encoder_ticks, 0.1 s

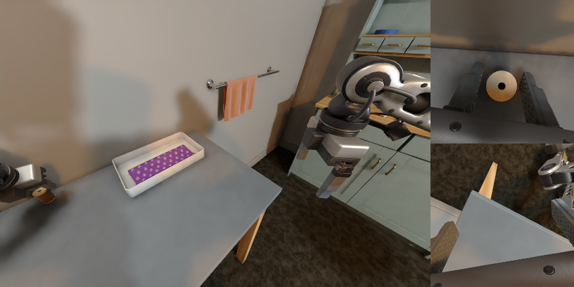R joints 82 70 -64 127 -80 107 -19, 330 -275 162, 0 0 -100, -97 23 0, 108. L joints 72 83 -82 101 -116 61 51, 467 489 43, 43 20 -88, 43 -90 0, 43. Torso joints 338. Base. Camera 126 -12 425, 79 -11 -60, -14 -99 0
2985,2848,1324,3494,1137,3264,1829,108,2866,2997,1111,3198,733,2738,2623,43,338,0,0,2048

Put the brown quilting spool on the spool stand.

2984,2848,1324,3495,1137,3264,1829,108,2860,2995,1108,3196,728,2729,2627,43,338,0,0,2048
